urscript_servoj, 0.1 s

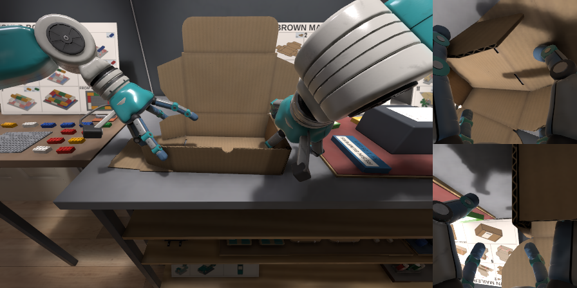R joints 81 39 -98 122 33 -94 80, 453 -158 66, 68 -21 -70, 68 55 49, 79, tips 0 -46 123, 46 0 124, 0 46 123, -46 0 123. L joints 45 41 -45 96 82 -69 -34, 466 110 46, 2 -59 -81, -14 80 -58, 111, tips 0 50 126, 78 0 121, 0 -74 123, -74 0 122. Torso joints 431. Base. Head 0 36. Camera 162 0 240, 81 0 -58, 0 -100 0
servoj([1.4101, 0.6736, -1.7174, 2.1251, 0.5750, -1.6425, 1.4003]) # right
rq_move(95) # right
set_thumb([0.000, -0.046, 0.123]) # right
set_index([0.046, 0.000, 0.124]) # right
set_middle([0.000, 0.046, 0.123]) # right
set_ring([-0.046, 0.000, 0.123]) # right
servoj([0.7904, 0.7167, -0.7861, 1.6731, 1.4349, -1.2048, -0.5925]) # left
rq_move(30) # left
set_thumb([0.000, 0.050, 0.126]) # left
set_index([0.078, 0.000, 0.121]) # left
set_middle([0.000, -0.074, 0.123]) # left
set_ring([-0.074, 0.000, 0.122]) # left
set_torso([0.431])
set_base([0.000, 0.000, 0.0000])
set_head([0.0012, 0.6200])

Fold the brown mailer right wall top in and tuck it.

servoj([1.4105, 0.6971, -1.7272, 2.1231, 0.5563, -1.6023, 1.3734]) # right
rq_move(94) # right
set_ring([-0.047, 0.000, 0.123]) # right
servoj([0.7628, 0.7037, -0.7906, 1.6400, 1.4400, -1.1818, -0.6288]) # left
rq_move(0) # left
set_thumb([0.000, 0.074, 0.122]) # left
set_index([0.073, 0.000, 0.122]) # left
set_ring([-0.073, 0.000, 0.123]) # left
set_head([0.0022, 0.6189])
